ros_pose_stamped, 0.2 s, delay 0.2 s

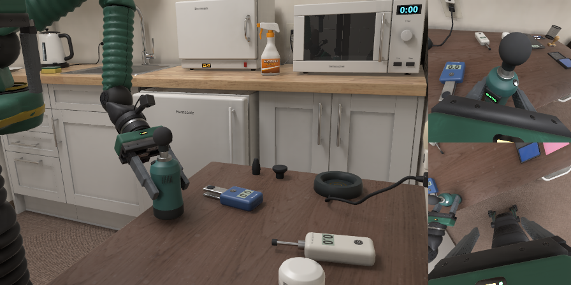R 381 19 295, 0 0 -100, 0 -100 0, 110. L 510 253 69, 76 -27 -59, -34 -94 0, 60. Camera 1008 -320 385, -53 80 -29, 84 54 -4
right_pose: {position: {x: 0.3813, y: 0.0192, z: 0.2951}, orientation: {x: 1.000, y: 0.000, z: -0.001, w: 0.001}}
right_gripper: {position: 0.1100}
left_pose: {position: {x: 0.5096, y: 0.2531, z: 0.0690}, orientation: {x: 0.877, y: -0.152, z: 0.448, w: 0.078}}
left_gripper: {position: 0.0604}

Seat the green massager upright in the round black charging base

right_pose: {position: {x: 0.3804, y: 0.0184, z: 0.2955}, orientation: {x: 1.000, y: 0.000, z: -0.001, w: 0.000}}
left_pose: {position: {x: 0.5414, y: 0.2901, z: 0.1214}, orientation: {x: 0.883, y: -0.107, z: 0.453, w: 0.053}}
left_gripper: {position: 0.0504}
